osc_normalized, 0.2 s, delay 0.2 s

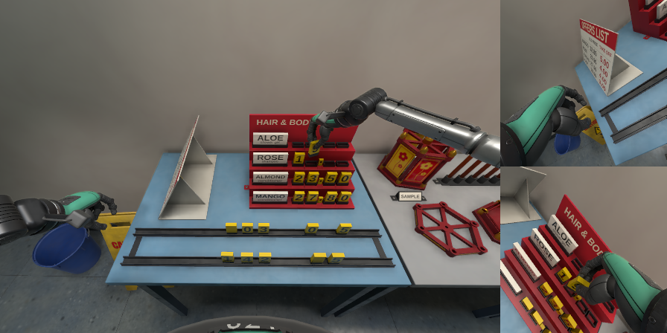R 601 -216 240, 1 0 -100, 93 37 1, 7, tips 16 37 124, 24 59 125, 6 59 125, -10 43 56, -22 42 51. L 346 378 187, 0 0 -100, -100 0 0, 5, tips 15 -39 124, 21 -82 125, 6 -37 72, -10 -40 66, -22 -39 60. Base. Head 0 46. Camera 82 0 668, 69 0 -72, 0 -100 0

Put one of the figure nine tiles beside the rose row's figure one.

[0.044, -0.022, -0.177, 0.005, -0.004, -0.166, 1.00, 0.000, 0.000, 0.000, 0.000, 0.000, 0.000, 0.000, 0.000, 0.000, 0.000, 0.000, 0.000, 0.000, 0.000, 0.000, 0.000, 0.000, 0.000, 0.000, 0.000, 0.000, 0.90, 0.000, 0.000, 0.000, 0.000, 0.000, 0.000, 0.000, 0.000, 0.000, 0.000, 0.000, 0.000, 0.000, 0.000, 0.000, 0.000, 0.000, 0.000, 0.000, 0.000]
